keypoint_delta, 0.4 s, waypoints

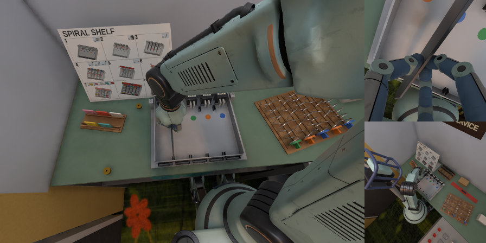R -37 494 217, -3 100 -1, 99 3 10, 0, tips 0 -10 146, 5 4 146, -6 4 145. Base. Camera 602, 0 90 43, 100 0 0

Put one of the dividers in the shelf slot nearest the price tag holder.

R499521499490499501507500502t500516490i481488485m519488486 B500500500
